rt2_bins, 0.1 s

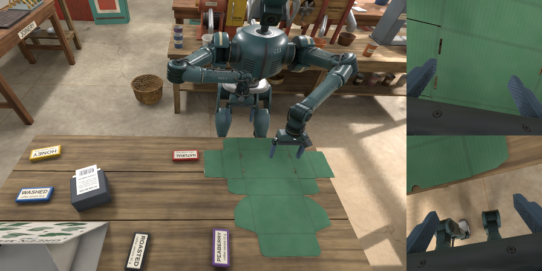R 335 -113 80, 28 0 -96, 0 -100 0, 110. L 572 51 98, 17 -1 -99, 0 -100 1, 106. Base. Camera 1143 -340 828, -68 5 -73, 2 100 5

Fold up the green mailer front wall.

0 129 133 122 129 124 128 93 128 130 119 128 128 128 9 128 128 128
